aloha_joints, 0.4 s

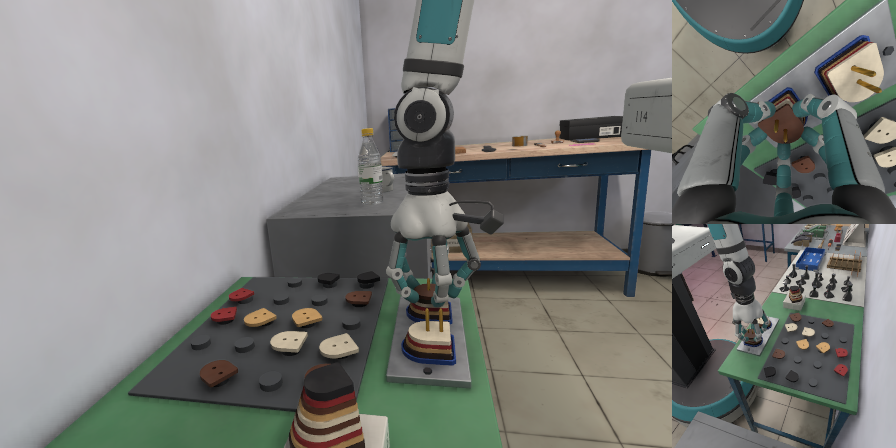R joints 10 35 132 -1 12 -7, 416 -61 47, 0 0 -100, 100 -3 0, 44, tips 0 -30 146, 29 -10 146, 18 24 146, -18 24 146, -28 -9 146. Torso joints 651. Base. Camera 417 496 303, 23 -94 -26, -97 -21 -9
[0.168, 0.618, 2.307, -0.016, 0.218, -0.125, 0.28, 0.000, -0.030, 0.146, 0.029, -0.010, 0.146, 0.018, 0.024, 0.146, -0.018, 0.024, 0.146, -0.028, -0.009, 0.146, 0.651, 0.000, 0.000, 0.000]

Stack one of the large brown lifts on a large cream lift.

[0.168, 0.630, 2.304, -0.016, 0.209, -0.125, 0.30, 0.000, -0.032, 0.146, 0.029, -0.010, 0.146, 0.019, 0.026, 0.146, -0.019, 0.026, 0.146, -0.029, -0.009, 0.146, 0.651, 0.000, 0.000, 0.000]
